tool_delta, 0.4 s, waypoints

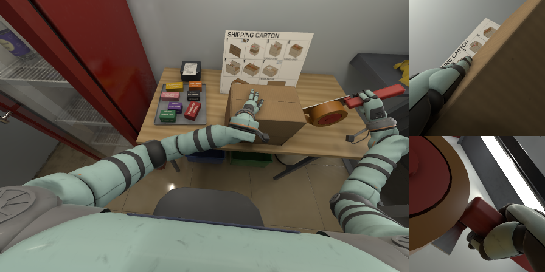R 570 364 400, 5 17 98, -47 -87 18, 0, tips 26 55 84, 17 36 91, 5 30 72. L 174 428 365, 17 88 44, -30 47 -83, 24, tips 45 -87 62, 22 -120 82, 3 -128 86. Base. Camera 572, -1 86 51, 100 1 0

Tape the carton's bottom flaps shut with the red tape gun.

R494515497500500503500t497514486i499490489m502495491 L501503504498499502499t502501500i500502503m501502502 B500500500
